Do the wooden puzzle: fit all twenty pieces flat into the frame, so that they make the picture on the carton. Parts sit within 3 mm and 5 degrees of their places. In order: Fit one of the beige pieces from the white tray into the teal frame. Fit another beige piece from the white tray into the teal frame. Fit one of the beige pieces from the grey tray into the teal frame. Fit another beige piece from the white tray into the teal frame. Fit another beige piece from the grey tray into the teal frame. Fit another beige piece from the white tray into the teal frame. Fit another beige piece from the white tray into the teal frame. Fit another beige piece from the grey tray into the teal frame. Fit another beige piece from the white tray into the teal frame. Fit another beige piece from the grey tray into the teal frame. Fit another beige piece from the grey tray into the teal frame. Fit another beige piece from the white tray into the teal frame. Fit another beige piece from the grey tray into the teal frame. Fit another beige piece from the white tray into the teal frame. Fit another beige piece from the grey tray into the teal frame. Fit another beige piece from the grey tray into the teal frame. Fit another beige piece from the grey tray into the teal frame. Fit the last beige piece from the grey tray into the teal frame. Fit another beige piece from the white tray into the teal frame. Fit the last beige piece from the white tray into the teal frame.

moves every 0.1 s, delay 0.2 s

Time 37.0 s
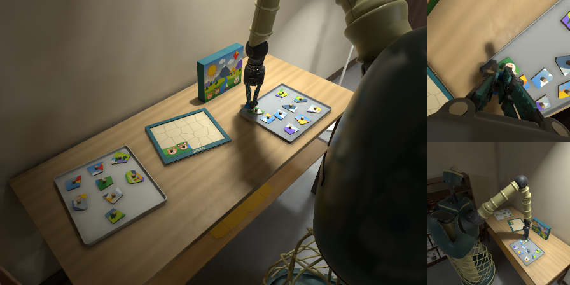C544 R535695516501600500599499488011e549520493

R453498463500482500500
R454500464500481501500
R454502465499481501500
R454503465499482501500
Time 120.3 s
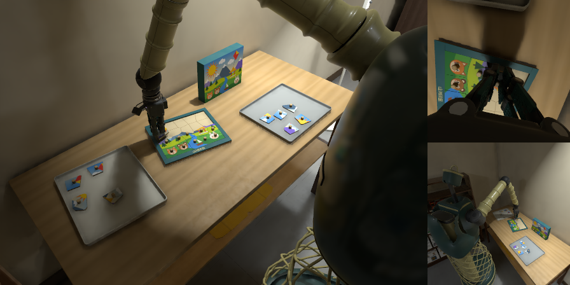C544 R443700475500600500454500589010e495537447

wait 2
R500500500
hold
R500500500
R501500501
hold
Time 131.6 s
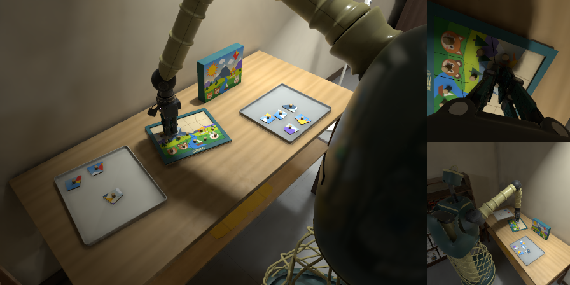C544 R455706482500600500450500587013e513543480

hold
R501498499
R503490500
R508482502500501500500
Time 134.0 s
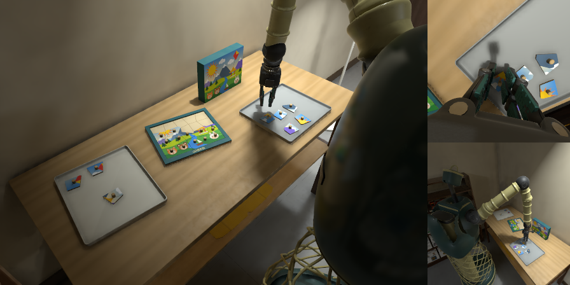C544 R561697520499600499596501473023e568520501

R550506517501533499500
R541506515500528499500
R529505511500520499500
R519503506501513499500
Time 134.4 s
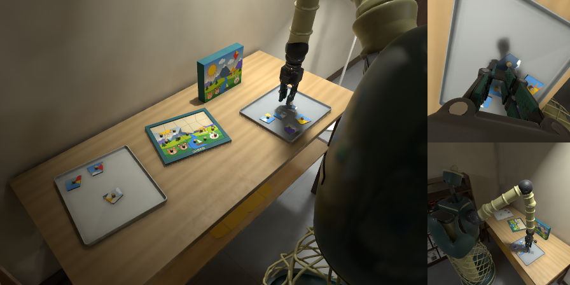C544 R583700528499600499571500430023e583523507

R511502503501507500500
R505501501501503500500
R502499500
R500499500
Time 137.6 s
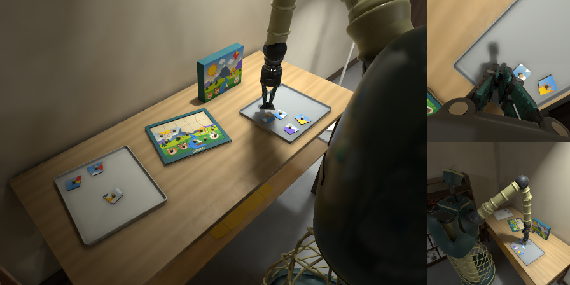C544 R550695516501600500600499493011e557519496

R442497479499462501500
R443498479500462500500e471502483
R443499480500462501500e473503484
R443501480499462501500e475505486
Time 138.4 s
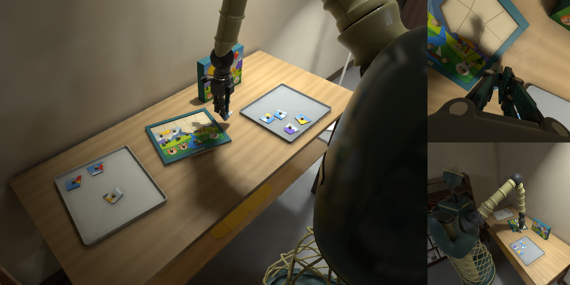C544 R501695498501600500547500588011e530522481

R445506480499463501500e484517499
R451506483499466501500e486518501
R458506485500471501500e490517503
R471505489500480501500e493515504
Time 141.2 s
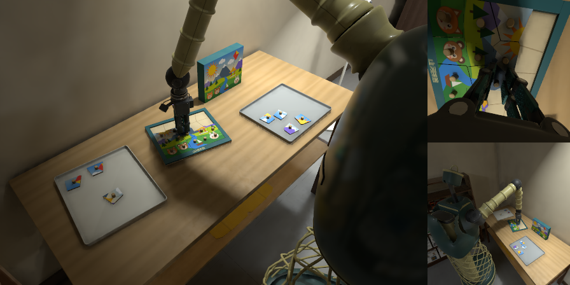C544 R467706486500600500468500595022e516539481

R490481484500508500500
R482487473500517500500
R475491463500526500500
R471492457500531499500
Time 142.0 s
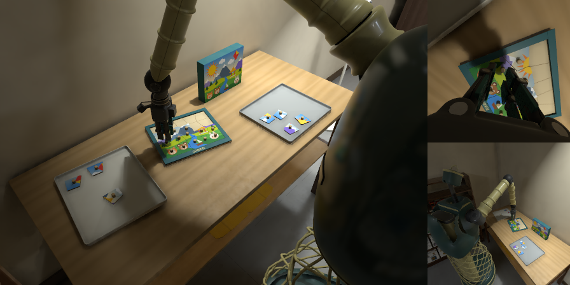C544 R452696462500600500523500597022e504530458

R470498454500533500500
R469499455500533500500e480506451
R470502454500534500500
R470504454500534500500
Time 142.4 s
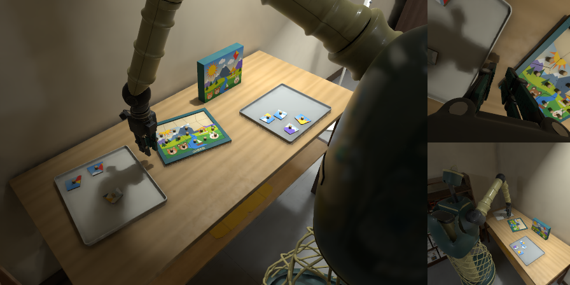C544 R437694440500600500572500570022e491531428

R470505454500533501500
R470506455500532501500
R474508460500530500500
R478508466500526500500
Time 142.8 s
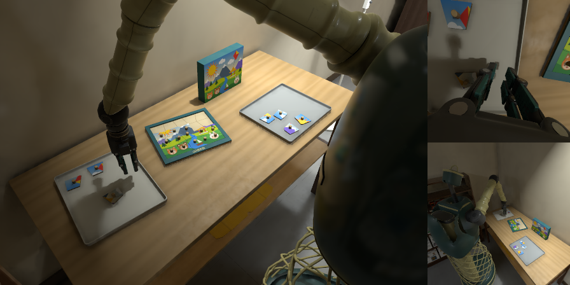C544 R424697420500600500596500526022e484537405

R484506476500519501500e495512480
R490505484500512501500e497507497
R494503492500506501500e498504503
R497502496500502500500e499502505
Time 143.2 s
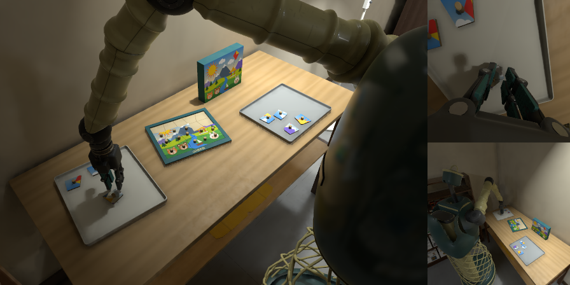C544 R416700408500600500600500496022e482543394

R499501498e500501504
Re500500502
hold
hold
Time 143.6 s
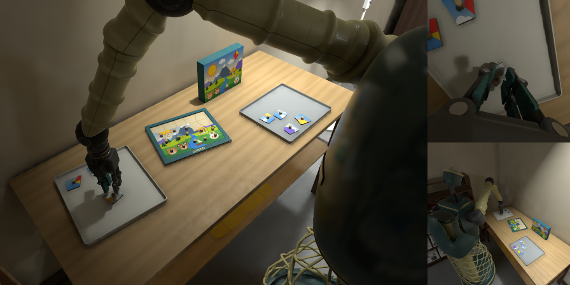C544 R415700407500600500600500494022e482543395

hold
hold
R500505499
R500511499
R500514500
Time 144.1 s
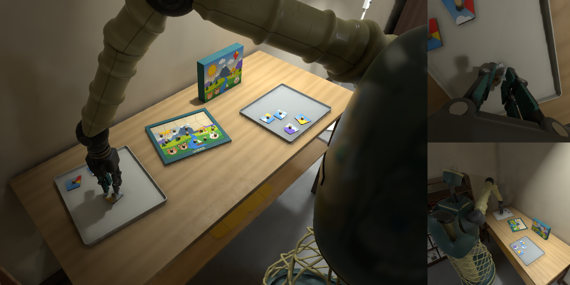C544 R415700407500600500600500494022e481544395

R499512500
R500508500
R501504499
hold
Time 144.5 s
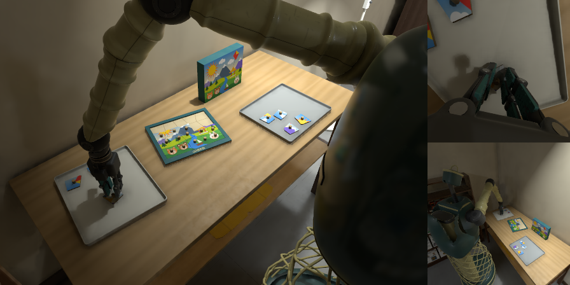C544 R415706407501600500600500494022e480548395

R500500500
hold
hold
R500499500500501500478
hold
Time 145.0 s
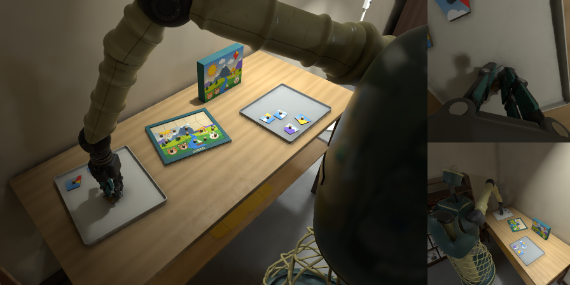C544 R415707407500600500600500494022e480548395

R500500499
hold
R500498500
R502486503
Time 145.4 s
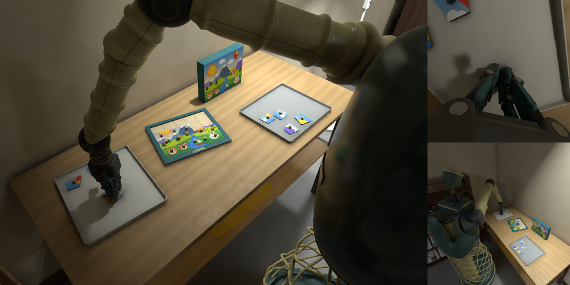C544 R415707407500600500600500493011e480548395

R505474507500499500500
R513476517500494500500
R521485529500488500500
R528492541499483500500
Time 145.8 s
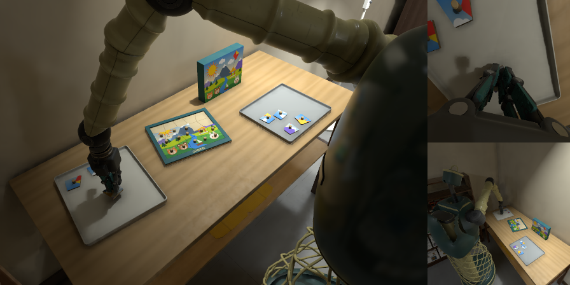C544 R418698411500600501600500497011e483541397

R534492549499479499500
R537492551500478500500
R537493551500478500500
R536495550500477499500
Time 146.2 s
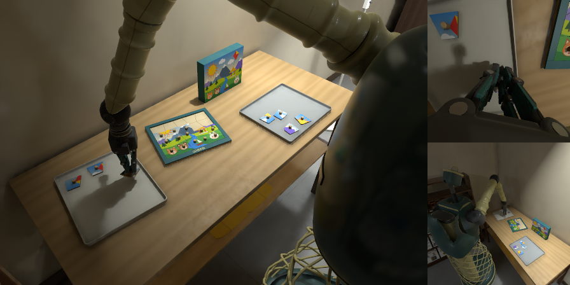C544 R432695431499600500596501526011e488532418

R536497551501477499500
R537499551501478500500
R537500551500478500500
R537502551500477499500e528499554
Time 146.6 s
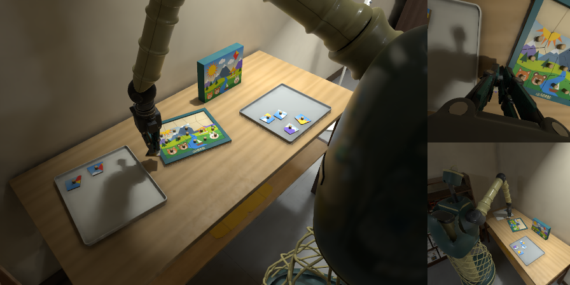C544 R448694453499600500582500557011e497527441

R536504550500478499500e529502552
R536505551500478500500e530503549
R535506549501478500500e531505547
R532507543501480500500e529507541
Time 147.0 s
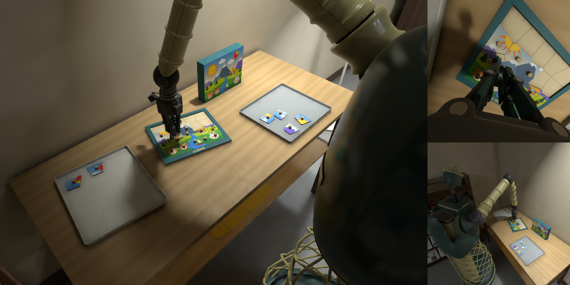C544 R463695476500600499557501582011e510528464

R527508537500483500500
R519506527500488500500
R512505517501492500500
R507503509501496499500
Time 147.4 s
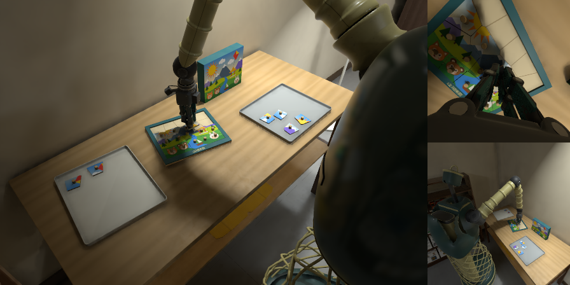C544 R475699492500600499535501594011e522531481

R504502504501498499500
hold
hold
hold
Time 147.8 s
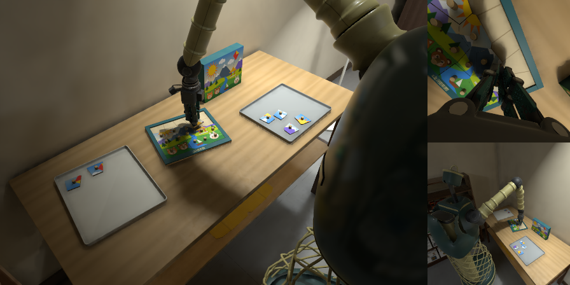C544 R477700495500600500530500595011e523532482

R500505499
R500510500
R500511500
R499507500
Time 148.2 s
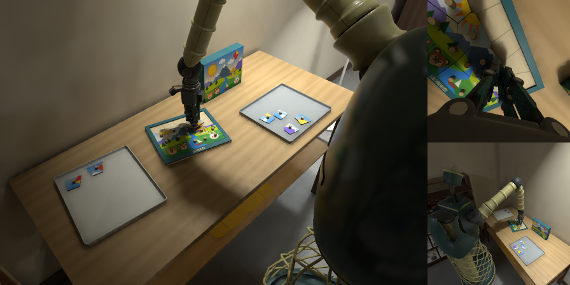C544 R477702495501600500531499595011e522534482

R500504499
R500503498
R500503498
R500503499
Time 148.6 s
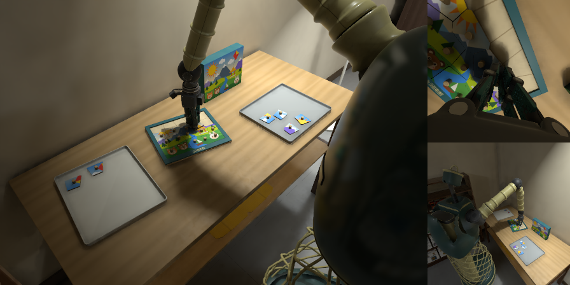C544 R477705495500600500531500595011e520536482

hold
hold
R500501500500500500514
R500501500500500500511
hold
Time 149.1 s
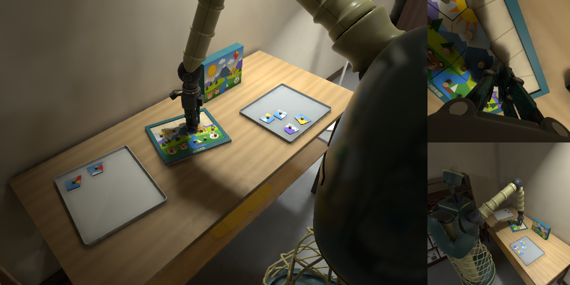C544 R477706495500600500531500595011e520537482

hold
R502493499
R505484499
R514480500500504501500
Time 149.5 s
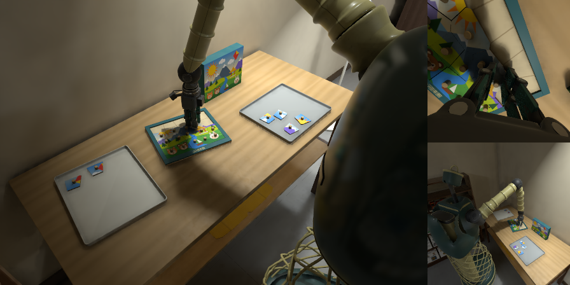C544 R477706495501600500531500595022e520536482

R528485499500511500500
R541489499500518500500
R552490499500524500500
R559491499500528500500
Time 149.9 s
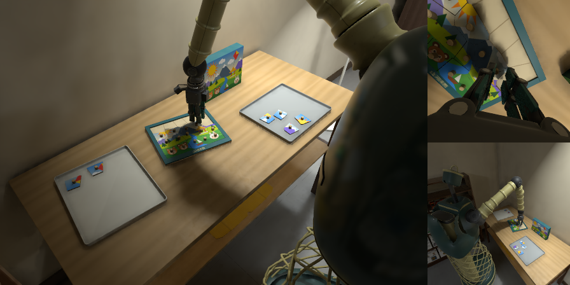C544 R486699495500600500541500591022e526527481

R561493499500529499500
R560495499500529499500
R560496499500530499500
R561498499500529499500
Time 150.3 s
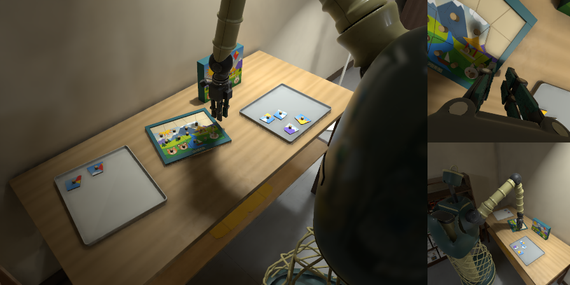C544 R508696495499600500571500571022e531521481

R561499499500529499500
R560501499500529500500
R559503499500529500500
R560504499500529499500
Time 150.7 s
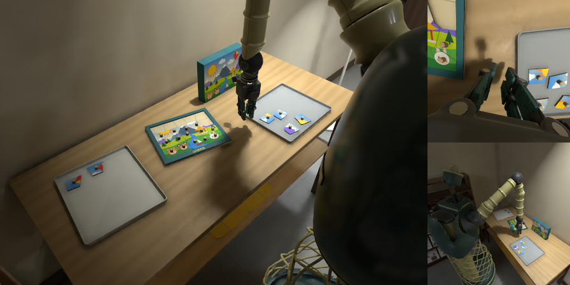C544 R538695495500600500596500528022e545517488

R561506499500529499500
R556507498500527499500
R548507498500524499500
R537506499500519499500e528508515
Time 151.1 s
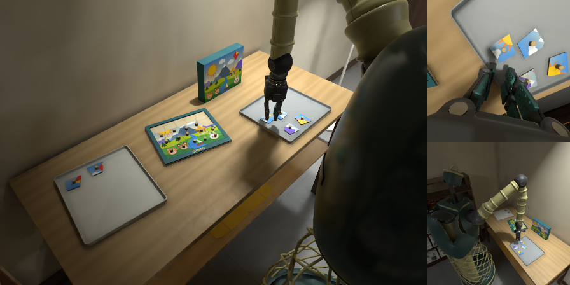C544 R561697495499600500599501489022e559519497

R526506500500513499500e518507511
R516504500501508499500
R508503500
R504501500500501500500
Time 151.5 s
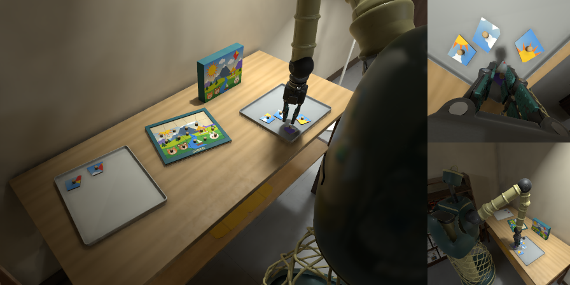C544 R579700494500600500591500459022e574523505

hold
hold
hold
hold
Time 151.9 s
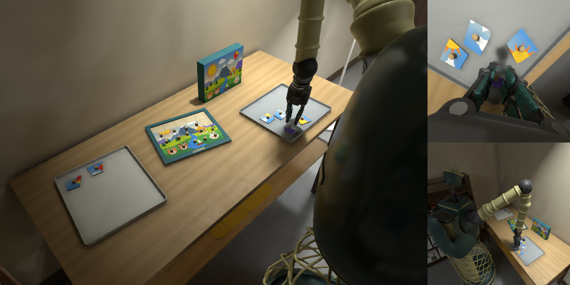C544 R580701494500600500591500457022e576523506

hold
R500505499
R499511499
R499513500
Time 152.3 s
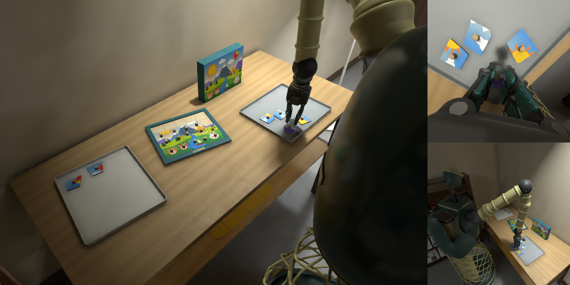C544 R580701495500600500591500458022e575524506

R500512500
R501508499
R500504499
hold
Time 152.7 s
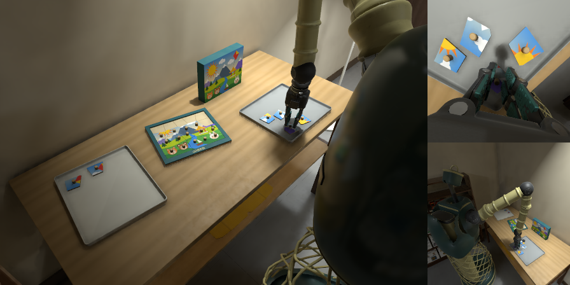C544 R580707495500600500591500458022e574530509

hold
hold
R501499499500500500478
hold
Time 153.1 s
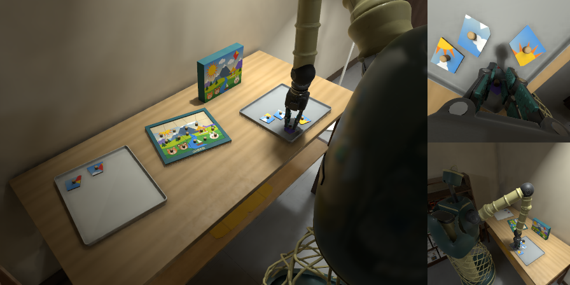C544 R580707495500600500591500458022e574530509

hold
R499500500
R498492500
R496479500
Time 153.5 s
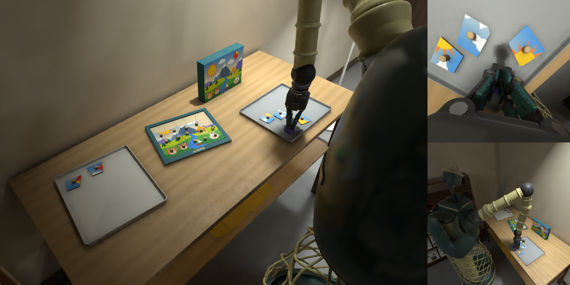C544 R580707494500600500591500458011e574530509

R487475500500497500500
R475481500500491500500
R461488502500484499500
R451491504500478500500
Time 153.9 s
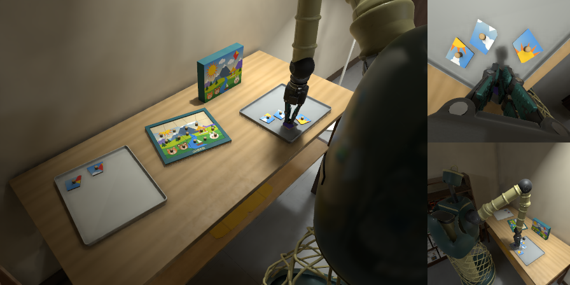C544 R574699495500600500593500463011e570521503

R446492504500475500500
R446492503500474501500
R446494503500475501500
R445496504500475501500
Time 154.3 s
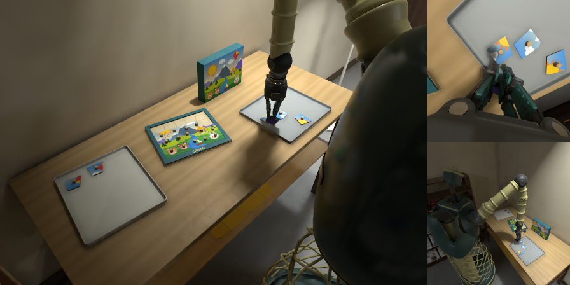C544 R552695496500600500600500498011e552517492

R444498505499474500500
R446500504500475500500
R446501504500475501500
R445502503500475501500
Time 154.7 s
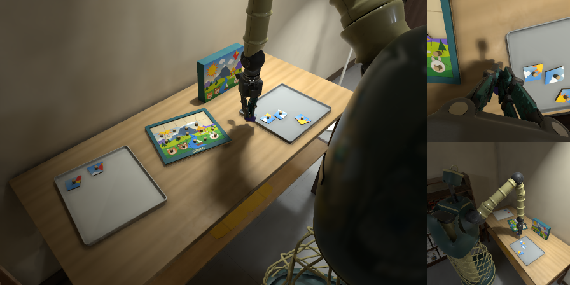C544 R528694498501600500593499536011e539518484

R445504504500475501500
R445506504500475501500e488515502
R449507504500476501500
R457507503500479501500
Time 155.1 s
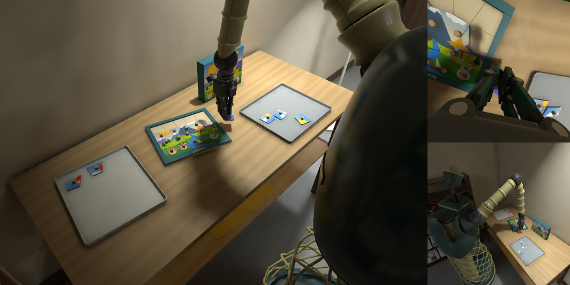C544 R504696500501600500573499569011e531523482

R466506502500483501500
R476505501500488501500
R485504501500493501500
R493503501
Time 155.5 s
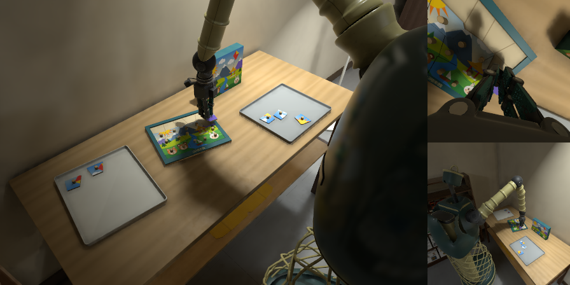C544 R488699501500600500552500585011e528529484

R497502499500499500500
hold
R500499499
hold
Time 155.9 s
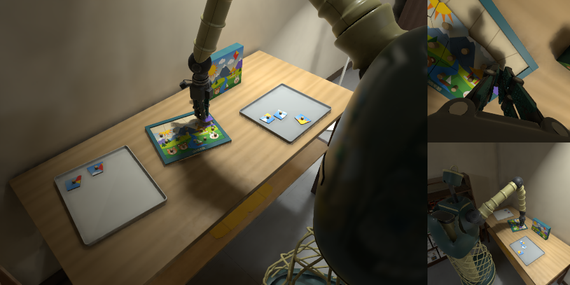C544 R486700501500600500550500587011e527531485

hold
R501505500
R501511500500501500500
R500511500
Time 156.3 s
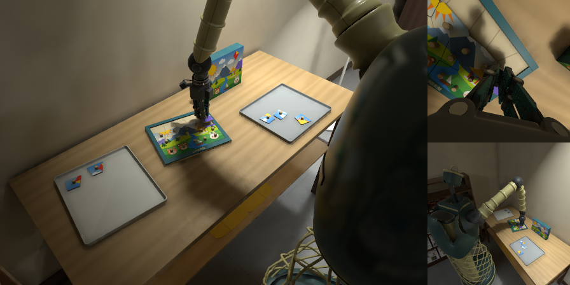C544 R486701501500600500550500587011e526531485

R499507500
R501504499
R502503499
R501502499
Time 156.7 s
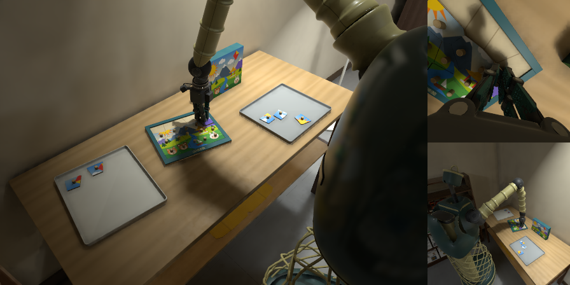C544 R486705501500600500551500586011e525534485

R500502500
hold
R500501500
hold
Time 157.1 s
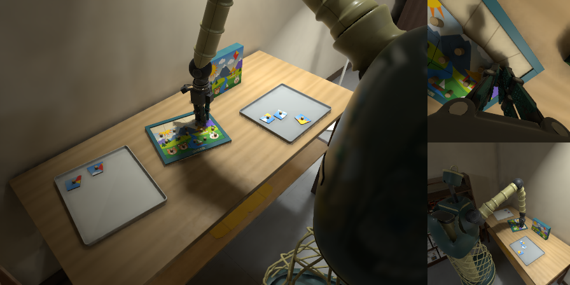C544 R486706501500600500551500586011e524535486

hold
R500501499500500500515
R500501499500500500512
hold
R500499500
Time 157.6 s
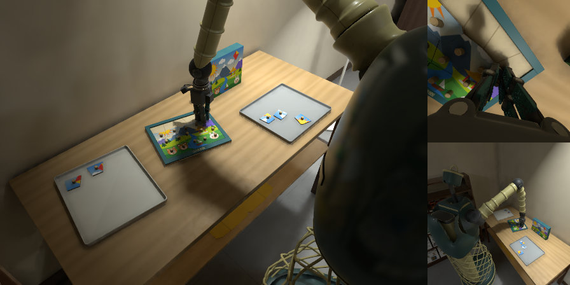C544 R486706501500600500551500586026e524535486

R502493500
R505484500
R513481500500503500500
R525485501500507500500
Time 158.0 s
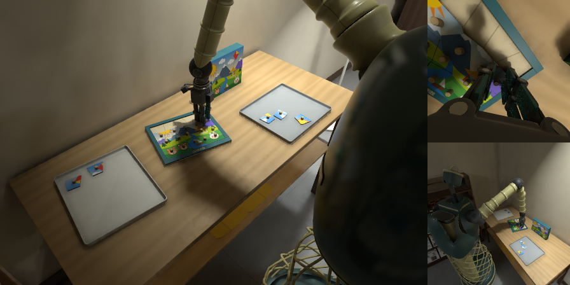C544 R487703501500600500551500586023e526532485

R539490502500512500500
R549491503500517500500
R555492503500520499500
R557493503500520499500
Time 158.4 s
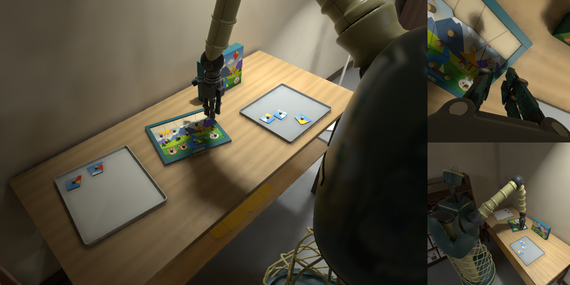C544 R503698502499600500565500576023e533525486

R557494503500520500500
R556496504500520500500
R556497504500519499500
R556498504500519499500
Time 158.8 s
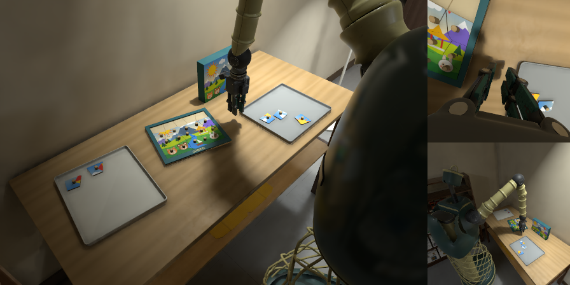C544 R528695504499600500585501553023e545519489

R556499503500520499500
R556501503500520499500
R557502503500520499500
R556503504501519499500
